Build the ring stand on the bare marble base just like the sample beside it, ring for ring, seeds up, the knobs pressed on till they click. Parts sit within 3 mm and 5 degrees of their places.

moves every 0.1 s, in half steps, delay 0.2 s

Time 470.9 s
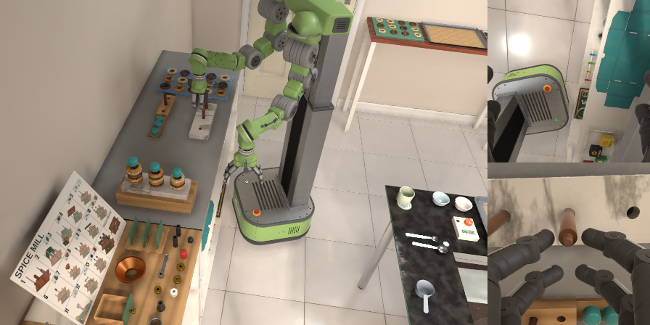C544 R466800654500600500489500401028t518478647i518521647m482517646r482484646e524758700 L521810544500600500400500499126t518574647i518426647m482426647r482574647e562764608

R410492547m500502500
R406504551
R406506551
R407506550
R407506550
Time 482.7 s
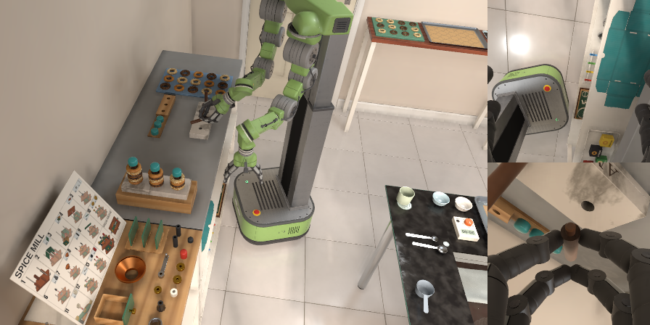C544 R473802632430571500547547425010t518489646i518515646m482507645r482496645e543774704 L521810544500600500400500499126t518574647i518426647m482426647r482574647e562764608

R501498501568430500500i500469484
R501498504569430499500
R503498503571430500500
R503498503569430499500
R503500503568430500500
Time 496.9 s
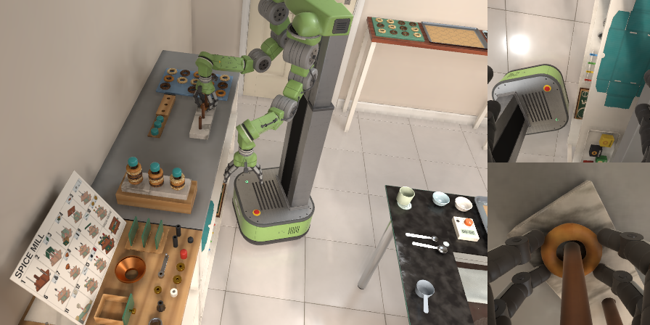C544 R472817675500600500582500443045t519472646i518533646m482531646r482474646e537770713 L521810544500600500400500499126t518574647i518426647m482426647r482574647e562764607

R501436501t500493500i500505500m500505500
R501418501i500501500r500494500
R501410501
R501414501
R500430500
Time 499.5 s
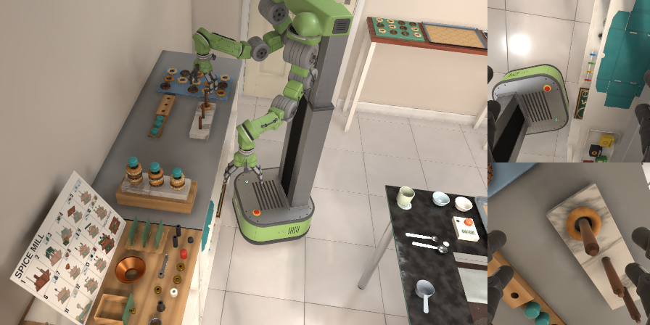C544 R467791682501600500581499441107t519439647i518562647m482561647r482439647e533754712 L521810544500600500400500499126t518574647i518426647m482426647r482574647e562764607

R442524596499510501500t500506499i500489499m500489499r500511499
R443530595501510501500t500507499i500488494m500489494r500511494
R442534594501510501500t500508500i500494498m500495498r500505498
R442536591501510501500t500509498i500495495m500496495r500505495
R443536592501510501500t500509495i500498497
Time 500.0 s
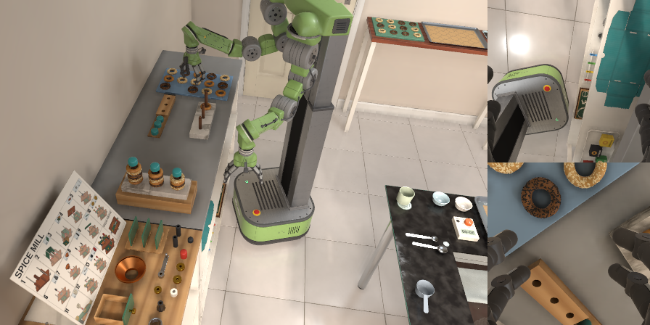C544 R452797706501600499576499435079t519449646i518544645m482543645r482456645e524756716 L521810544500600500400500499126t518574647i518426647m482426647r482574647e562764607

R443536592501510501500t500499501i500496499m500496499r500504499
R443536592500510503500t500503503i500492498m500491498r500508498
R442536591501510504500t500503497i500501500m500501500r500499500
R442536591503510503500t500506496i500498499m500498499r500502499
R442534591501508501500t500507497i500495499m500495499r500505499
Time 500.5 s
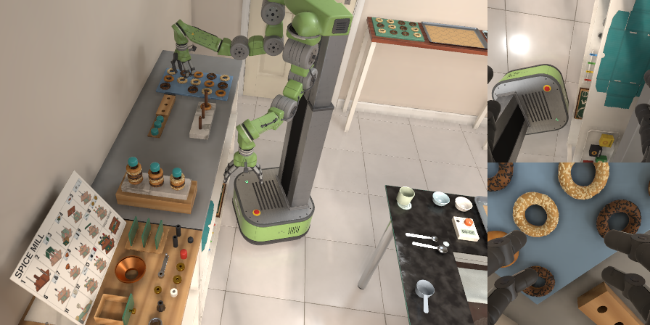C544 R437806729501600499570498429064t519456646i518536641m482537641r482464641e511759723 L521810544500600500400500499126t518574647i518426647m482426647r482574647e562764607

R444534589501508501500t500500498i500503500m500502500r500497500
R448532585t500498498r500495500
R459526567501506504500
R471518548m500503500
R486508523
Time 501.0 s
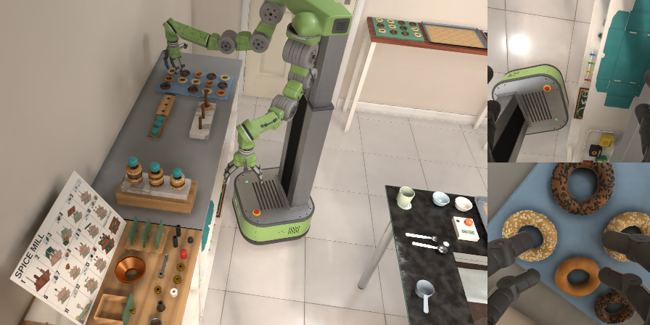C544 R422816752502600499565498424058t519463641i518537640m482536640r482463640e496757733 L521810544500600500400500499126t518574647i518426647m482426647r482574647e562764607

R495500507
hold
R501498499
hold
hold
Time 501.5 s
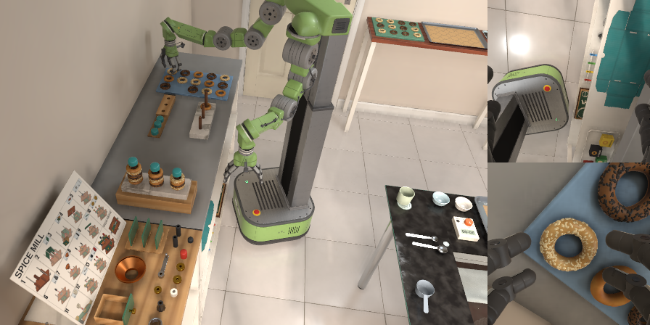C544 R418818758500600500564500423062t519461640i518539640m482539640r482461640e492755736 L521810544500600500400500499126t518574647i518426647m482426647r482574647e562764608

hold
hold
R503498497
hold
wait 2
R504512502t500502497i500498496m500497496r500503496
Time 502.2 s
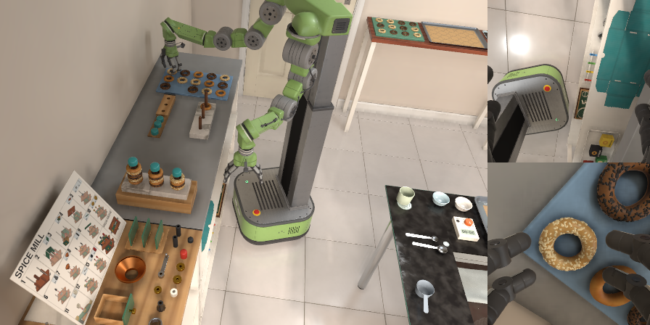C544 R418818758500600500564500423062t519461640i518539640m482539640r482461640e492755736 L521810544500600500400500499126t518574647i518426647m482426647r482574647e562764607

R506526503t500505492i500495493m500495493r500505493
R504530502t500505493i500495493m500495493r500505493
R501522501i500496494m500496494r500504494e496496501
R503516500i500496497m500496497r500504497e496494501
R503510500t500501499i500496498m500496498r500505498e497496500
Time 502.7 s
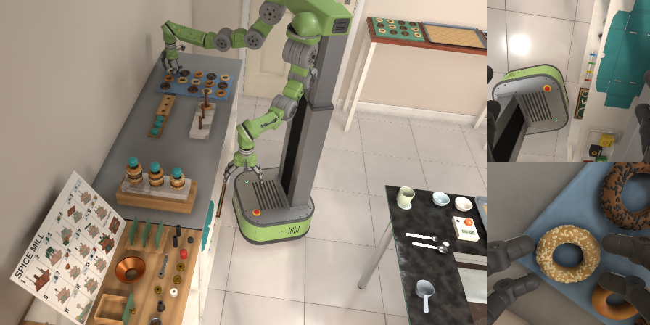C544 R418823758500600500564500423051t519466633i518533633m482533633r482467633e492757736 L521810544500600500400500499126t518574647i518426647m482426647r482574647e562764607

Rt500502498i500496499m500496499e497502500
Rt500503499i500495500m500495500r500505500
Rt500504499i500499500m500495500r500500501
Rt500500501i500499500m500499500r500501500
Rt500501500i500496498m500496498r500505498
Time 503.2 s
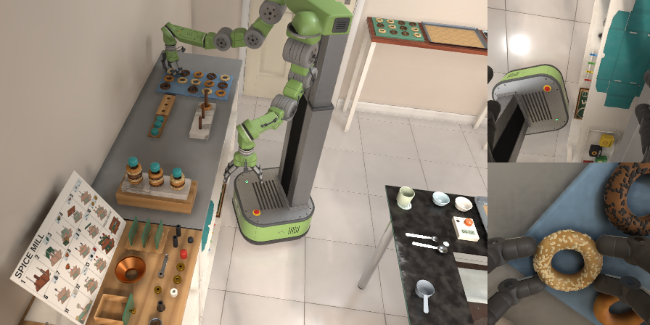C544 R418825758500600500564500423044t519469631i518529631m482528631r482471631e492756736 L521810544500600500400500499126t518574647i518426647m482426647r482574647e562764608

R501498499t500504499i500492497m500493497r500509497
R504484496t500505499i500491497m500492497r500510497
R506466489t500505499r500509497
R514448468500498500500
R525442442500496500500
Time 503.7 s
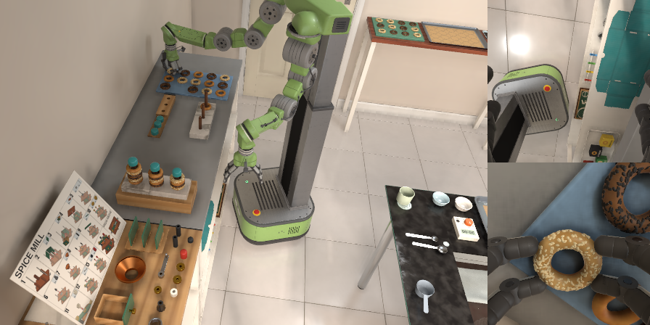C544 R418823758500600500564500423041t519470632i518527630m482526630r482473630e492756736 L521810544500600500400500499126t518574647i518426647m482426647r482574647e562764608

R535448419500496500500
R540458404500494497500
R540464398500494497500
R540466398499494499500
R541466400499494499500
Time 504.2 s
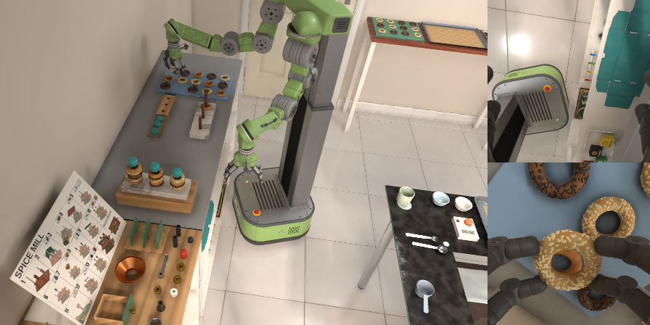C544 R425811740500600500567501426041t519470632i518527630m482526630r482473630e500758728 L521810544500600500400500499126t518574647i518426647m482426647r482574647e562764608

R541466400499494499500
R541466400499494499500
R541466400499492499500
R541468400499492499500
R541468400499492499500
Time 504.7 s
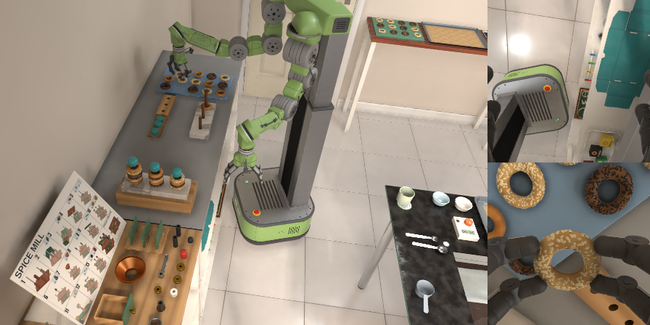C544 R436803715499600500571501429041t519470632i518527630m482526630r482473630e510758718 L521810544500600500400500499126t518574647i518426647m482426647r482574647e562764608

R541468400499494499500
R541468400499494499500e518474470 Le499502499
R541474400499492499500e516476470 Le499504499
R543482399499492499500
R542492397499492499500
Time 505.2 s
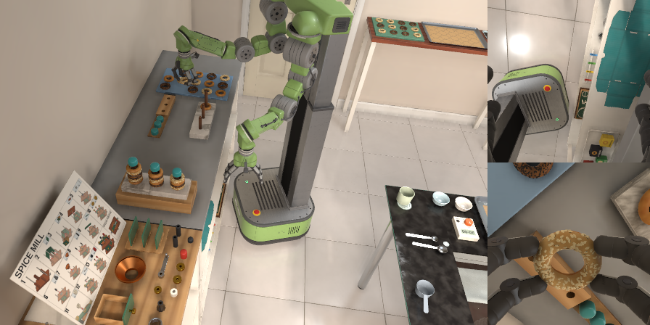C544 R446794689500600500575501434041t519470632i518527630m482526630r482473630e517755711 L521810544500600500400500499126t518574647i518426647m482426647r482574647e562764607

R542498397499494499500
R542504397499494499500
R544508397497494500500
R543508399499494501500
R543510399499494501500
